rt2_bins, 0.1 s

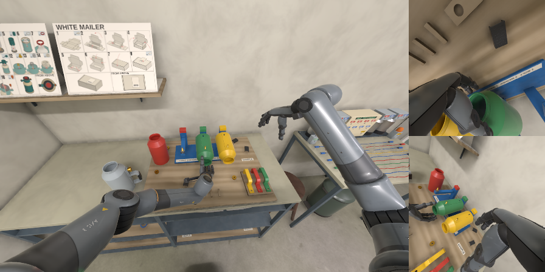R 588 -343 408, 0 1 -100, 91 41 0, 88, tips 17 -6 124, 28 99 125, 6 99 125, -17 99 122. L 660 -55 109, 100 -5 4, -3 27 96, 88, tips 17 5 123, 28 -98 125, 6 -100 125, -17 -99 121. Base. Head -5 41. Camera 134 -8 794, 75 -6 -66, -9 -100 0

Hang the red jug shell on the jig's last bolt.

0 128 128 128 128 128 128 21 128 128 128 128 128 128 128 128 128 128 128 128 121 128 128 128 128 128 22 128 128 128 128 128 128 128 128 128 128 128 128 128 128 128 128 128
